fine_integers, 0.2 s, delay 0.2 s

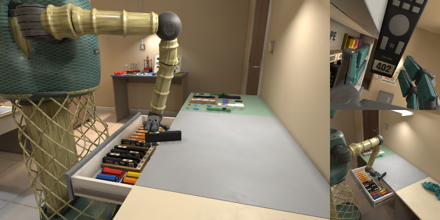R 506 -211 823, 6 -100 -5, 1 -5 100, 66. Base. Camera 659 -1016 1214, -10 94 -31, 99 10 -1
50589,-21085,82311,16245,565,418,6575,0,0,0

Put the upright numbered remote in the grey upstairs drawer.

50255,-20460,82474,16747,1250,1064,6576,-3,0,0
